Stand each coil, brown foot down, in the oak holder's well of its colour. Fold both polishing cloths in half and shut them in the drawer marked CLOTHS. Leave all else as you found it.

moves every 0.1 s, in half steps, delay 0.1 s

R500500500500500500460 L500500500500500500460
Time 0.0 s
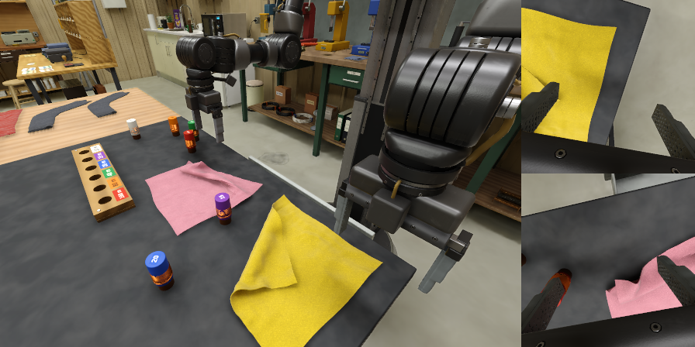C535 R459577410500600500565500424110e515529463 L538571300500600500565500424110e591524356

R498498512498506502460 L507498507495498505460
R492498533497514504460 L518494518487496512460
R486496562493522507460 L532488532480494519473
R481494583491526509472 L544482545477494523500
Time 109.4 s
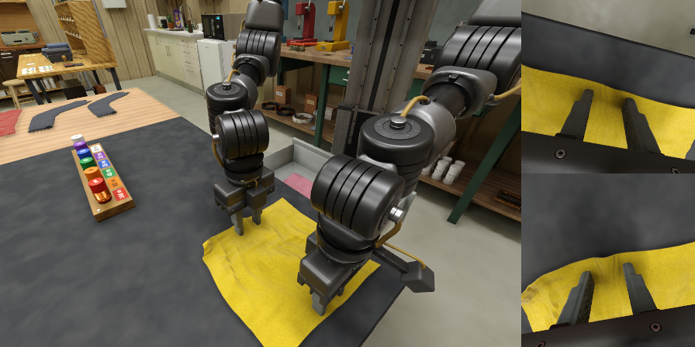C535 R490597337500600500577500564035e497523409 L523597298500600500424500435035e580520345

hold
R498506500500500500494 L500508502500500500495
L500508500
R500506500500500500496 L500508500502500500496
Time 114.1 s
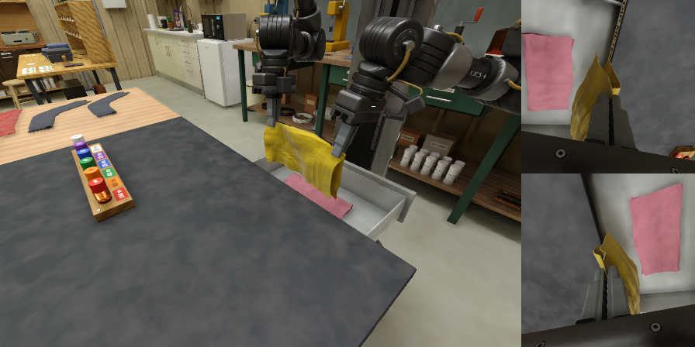C535 R506566399497598480577515562002e539527478 L538566359474596495426476437002e626535373

hold
hold
hold
hold
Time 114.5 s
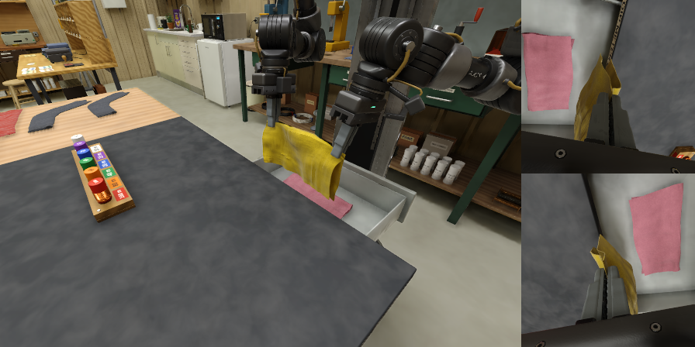C535 R506566398497598480577515562002e539527478 L538566359474596495426477437002e626535373

hold
hold
hold
hold
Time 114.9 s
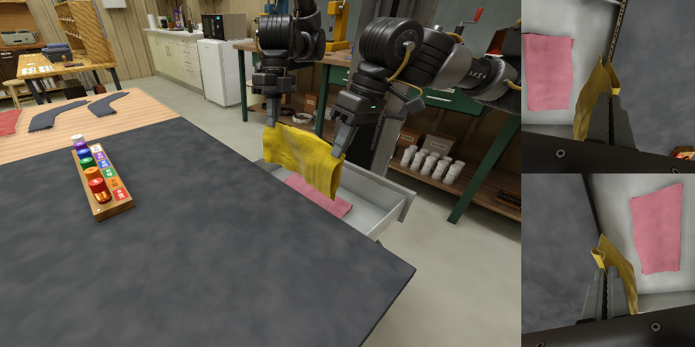C535 R506566398497598480577515562002e539527478 L538566359474596495426477437002e626535373

hold
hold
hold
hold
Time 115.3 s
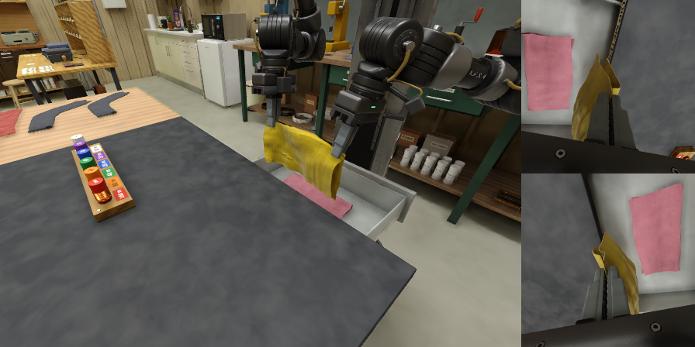C535 R506566398497598480577515562002e539527478 L538566359474596495426477437002e626535373

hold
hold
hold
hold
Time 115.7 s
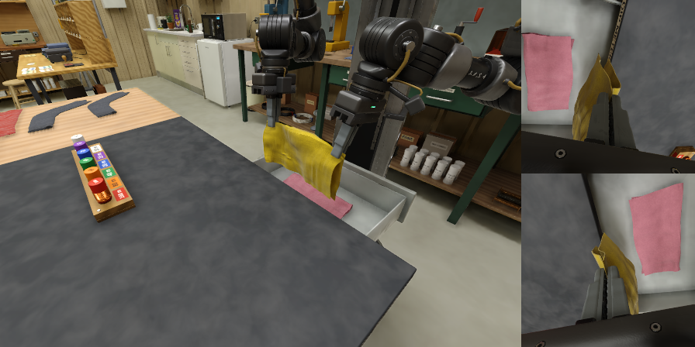C535 R506566398497598480577515562002e539527478 L538566359474596495426477437002e626535373

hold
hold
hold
R500524502502500500500 L500524500502502498500
R500550502504500499500 L502550500501502494500
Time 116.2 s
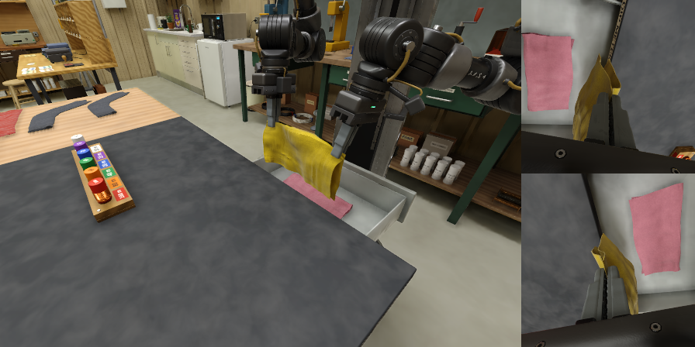C535 R506566398497598480577515562002e539527478 L538566359474596495426477437002e626535373

R500576502506500499500 L502576502501500492500
R500588502506500499500 L500588500501500492500
R502598500508500497500 L500596500501500490500
R502600502508500497500 L502598502503500490500
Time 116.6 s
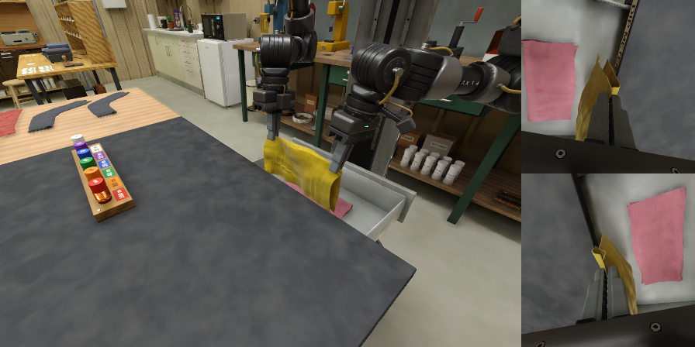C535 R506578399497599484577513563002e531529481 L538578359479598496425481437002e625535376

R504598503508500497500 L506596503501500490500
R509594509508500499500 L513596508503500490500
R527580523508500497500 L529580522503500490500
R546564540508500497500 L549562538503500490500
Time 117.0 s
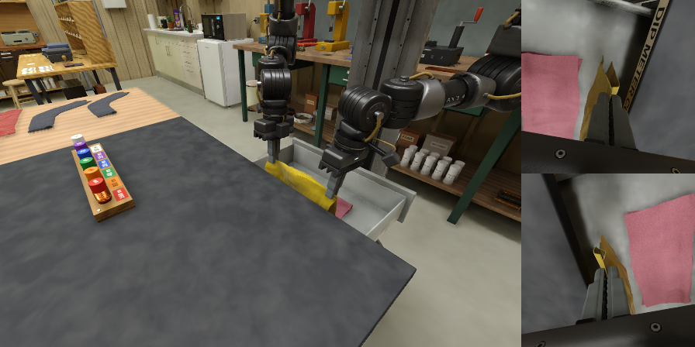C535 R507597399498599489577508563002e515530481 L539597359486599497423487437002e622535378

R563552554508500497500 L567550552503500490500
R568544560508500497500 L572546557503500490500e543496521
R568548558508500497500 L570548558503500490500
R562554555508500499500 L563554552503500490500
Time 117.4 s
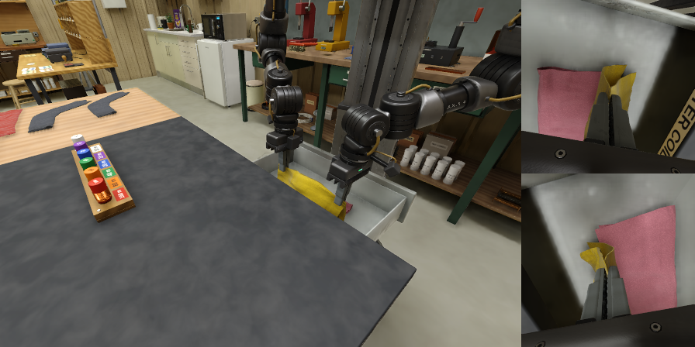C535 R517608408500600494577504563002e507528484 L550608368492600499423493437002e628534380

R555560549508500499500 L556560545501500490500
R550562544508500501500 L552562540501500492500
R541554535 L543554535501500494500
R529542524 L531542524
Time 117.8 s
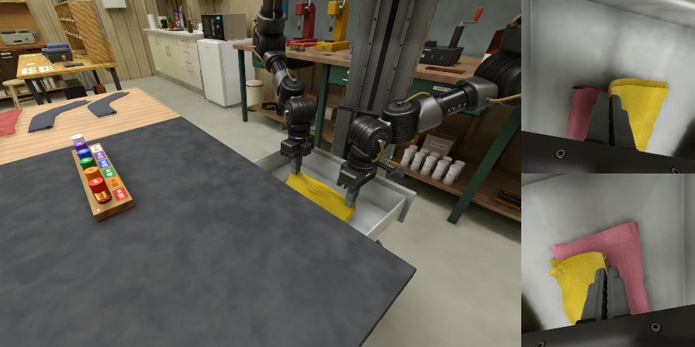C535 R528619418500600499577500563002e505528484 L561619377499600500423499437002e633534383

R518524514 L516524514
R507510505
hold
hold
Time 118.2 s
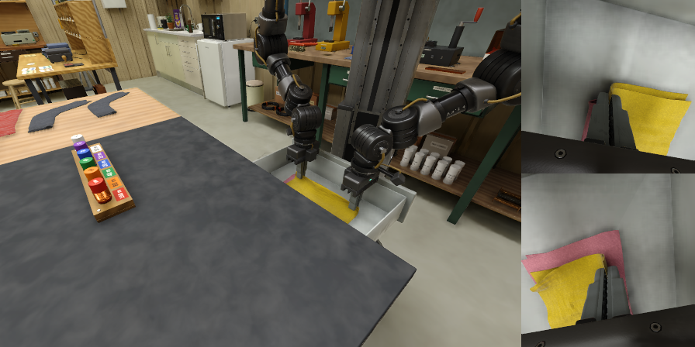C535 R532625421500600500577500563002e506529482 L565625380500600500423500437002e634534385

R500500502500500500522 L502500500500500500522
hold
L500500500
hold
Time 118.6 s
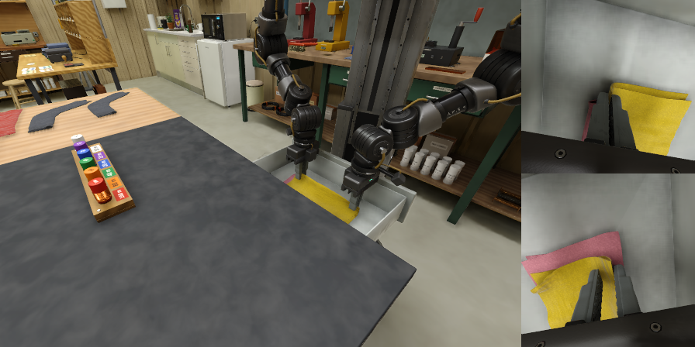C535 R532625421500600500577500563023e506529482 L565625380500600500423500437007e634533385

hold
hold
R498488502 L500490500
R495466505 L500470498498500502500
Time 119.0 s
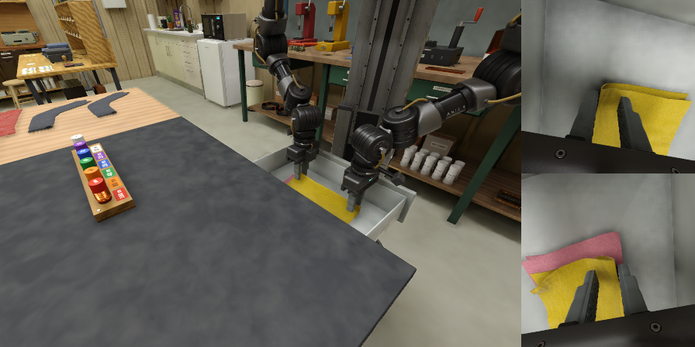C535 R532625421500600500577500563024e506529482 L565625380500600500423500437024e634534385

R489440511 L500444498497500504500
R488418516 L498422498495500505500
R484402520500500500526 L502406500495500505476
R482390520 L506396503495500505500
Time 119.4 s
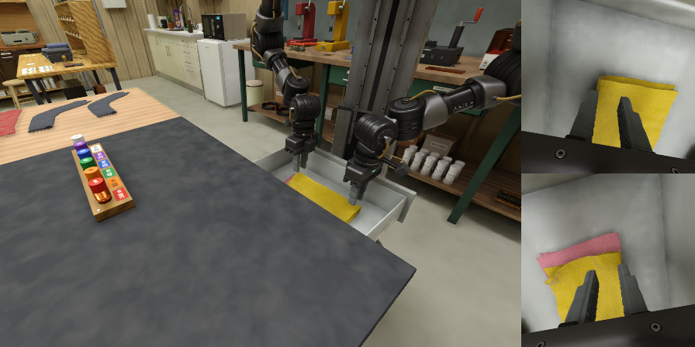C535 R530615423500600500577500563024e503527487 L565616380498600498423497437024e638533382

R482390520 L526404515495500507500
R482400518502500500500 L552428528495500507500
R486418516 L577458536497500504500
R489436511 L586484539497500504500
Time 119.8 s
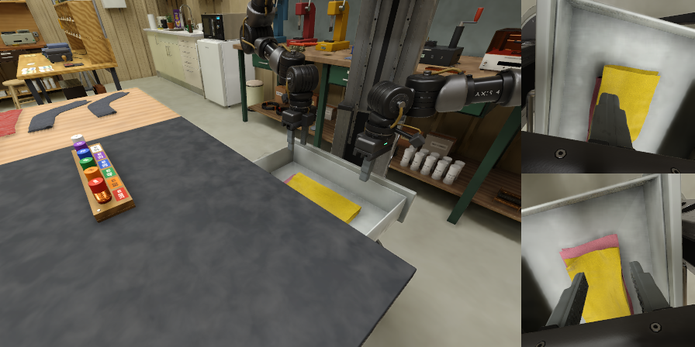C535 R527595427500600500577500564050e494521494 L569598382493600494423491437000e644531363

R493452509 L586500543497500504500
R497472504 L584512544497500504500
R496488502 L586516543497500504500
L573536531496500502500e455500478
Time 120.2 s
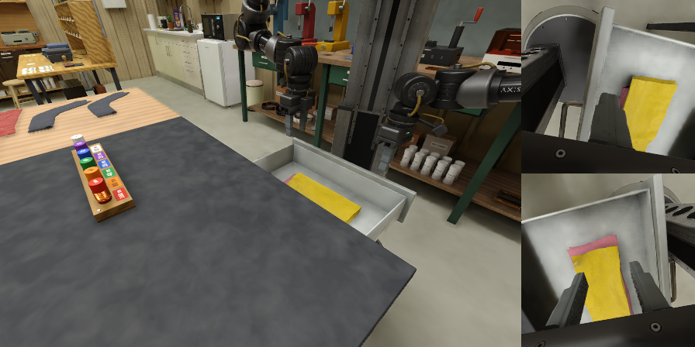C535 R526585428500600500577500563050e488519496 L583596389490599492423487437000e639526341

L551560518496500502500e523508525
L530572510496500502500e573510551
L512568502e560504543
L493548491497500504500e529502524
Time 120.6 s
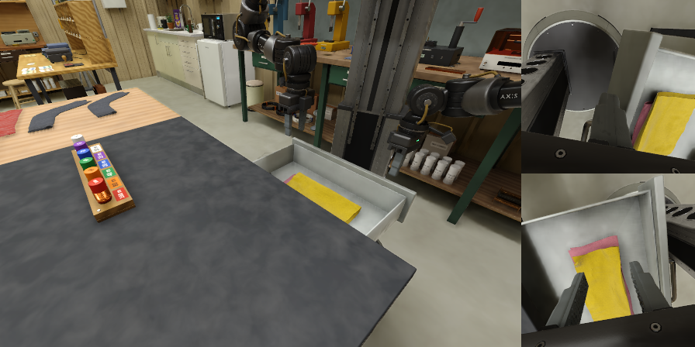C535 R525585429500600501577499564050e488519496 L595605394488599490424484437000e638527342

L475524477495500507500
L455506463493500511500
L444502455491500511500
L434504444490500513500
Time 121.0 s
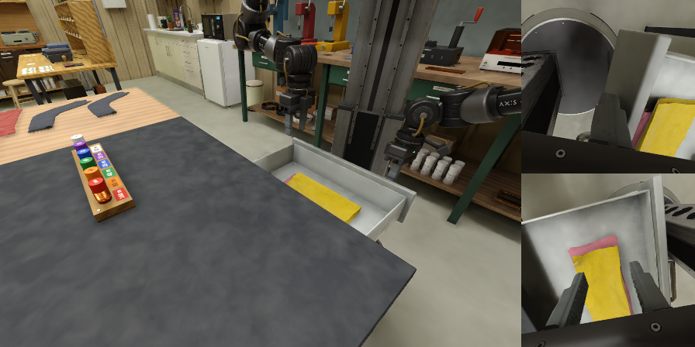C535 R525585429500600501577500563050e489519496 L592613391484598486425479438000e640527344

L425506435488500514500
L416506428488500514500
L412506427488500514500
L410504425488500516500e461496479
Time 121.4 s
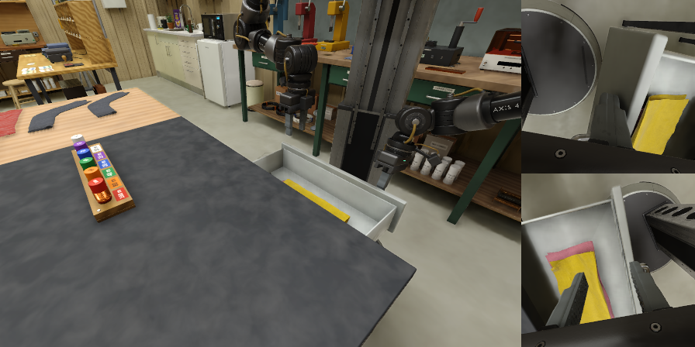C535 R526585429500600500577500563050e489519496 L579614380475595479427468440000e635527341

L412504427488500516500
L414504426488500514500
L414504426488500514500
L416504428488500514500
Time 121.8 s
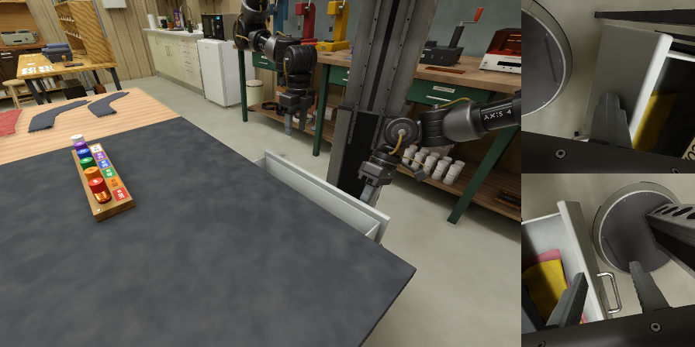C535 R525585429500600500577500563050e489519496 L564614368467591473430458442000e628527338

L423504433488500514500
L432502444490500513500
L446502455491500511500
L459500467493500509500e471498496
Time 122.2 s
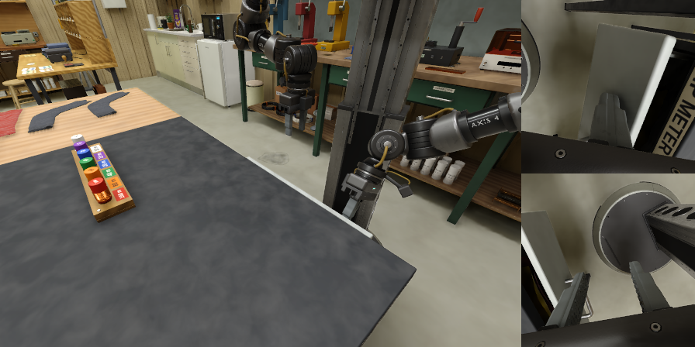C535 R525585429500600501577500563050e489519496 L547615353459584465435446447000e621526337

L471500476
L482500484
hold
hold
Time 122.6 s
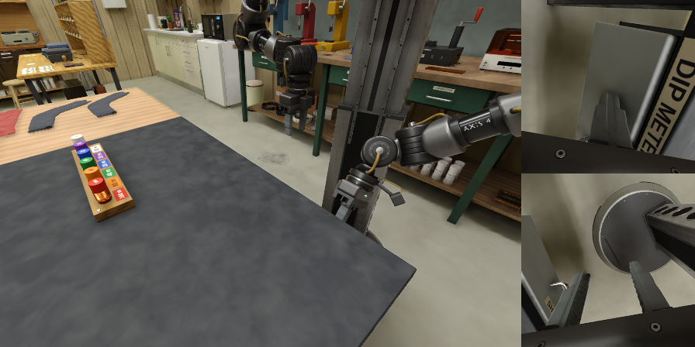C535 R525585429500600501577500563050e489519496 L540615348455581463437442448000e616526336

hold
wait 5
L500500500
L498500498
L496500497
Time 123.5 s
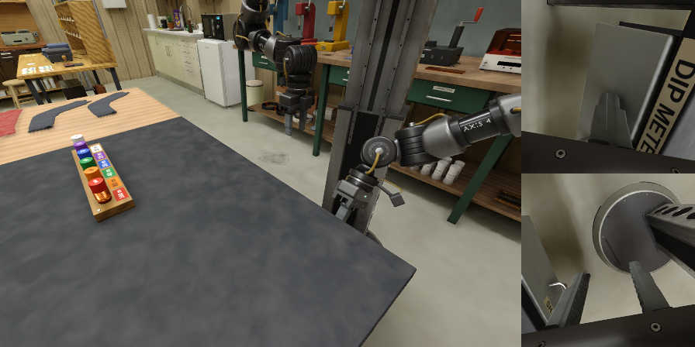C535 R525585429500600500577500563050e489519496 L540615348455581463437442448000e616526336

L496500497
L496500497
L496500497
L495500495
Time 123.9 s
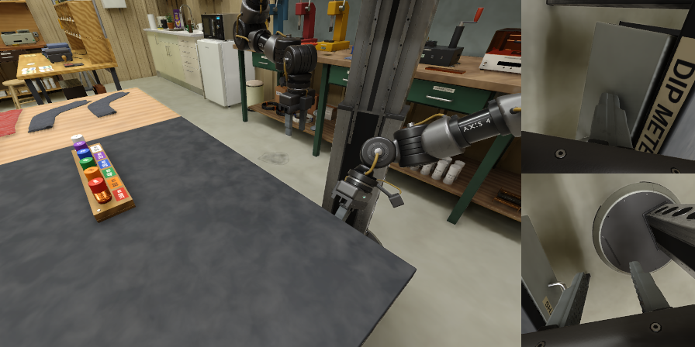C535 R525585429500600500577500563050e489519496 L539615348455581463437442448000e616526336

L495500495
L495500495
L496500497
L493500495
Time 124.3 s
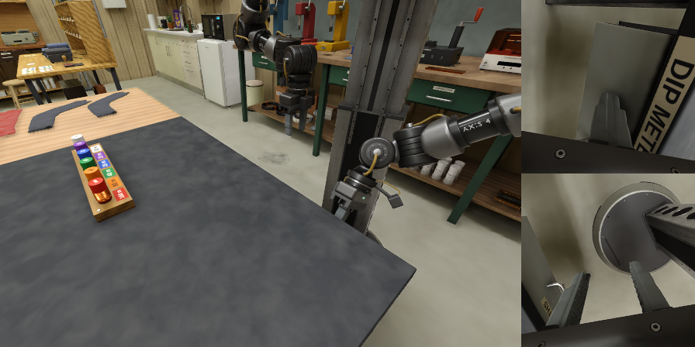C535 R525585429500600500577500563050e489519496 L539615347455581463437442448000e616526336

L491500493
hold
L489500491
L487500490
L498500498500500500500
